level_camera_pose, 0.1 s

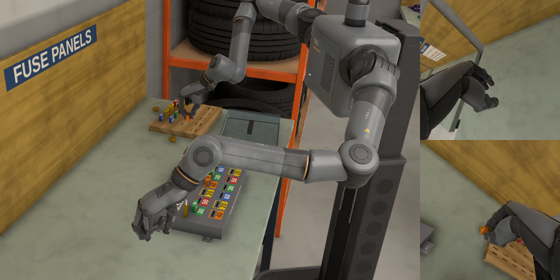R -37 735 1597, 0 100 1, -95 -1 31, 3, tips 16 37 123, 24 56 125, 6 57 124, -14 43 57. L -86 704 890, 1 100 -1, 94 -1 35, 30, tips 17 -24 124, 26 -70 125, 6 -70 124, -13 -40 67. Base. Camera 872, 2 46 89, 100 -5 0
R491684649500600501405499531003t500500500i500500500m500500500r500500500 L479676472501600499594499535030t500500500i500500500m500500500r500500500 B500500500

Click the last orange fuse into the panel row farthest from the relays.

R493683636500600501405499531000t508539478i498476488m500480489 L479676472501600499594499534031
